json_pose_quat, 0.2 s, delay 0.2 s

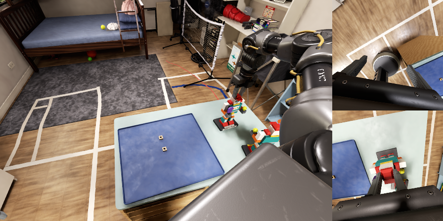R 431 -718 246, 0 0 -100, -26 -96 0, 31. L 399 320 299, 0 -1 -100, 48 -88 1, 110. Base. Camera 117 -45 778, 58 -39 -72, -56 -83 0
{"right": {"position": [0.431, -0.718, 0.246], "rotation": [0.001, -0.991, 0.133, 0.000], "gripper": 0.031}, "left": {"position": [0.399, 0.320, 0.299], "rotation": [0.003, 0.969, 0.245, -0.001], "gripper": 0.110}, "base": [0.000, 0.000, 0.000]}

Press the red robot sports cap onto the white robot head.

{"right": {"position": [0.430, -0.718, 0.235], "gripper": 0.000}}
